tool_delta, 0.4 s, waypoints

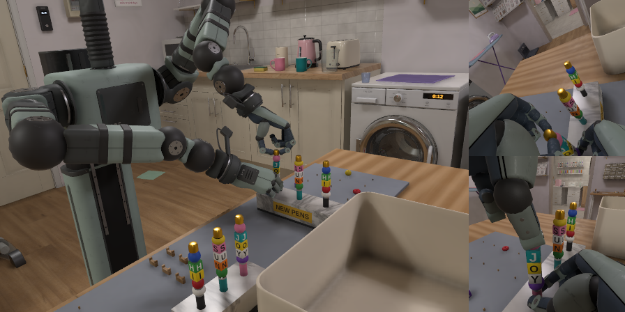R 67 343 766, 46 67 59, 79 0 -61, 2, tips 13 29 104, 13 49 105, 6 38 52, -8 36 47. L 75 268 770, -1 97 -25, -100 0 2, 4, tips 14 -26 91, 15 -49 92, 5 -36 63, -8 -34 56. Base. Camera 410, -3 32 95, 100 8 0

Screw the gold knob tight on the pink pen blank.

R501500501500500500498t502510497i501492497m500500500r500500501 L501501500478501579496t501492495i501509495m500500497r500500497 B500500500
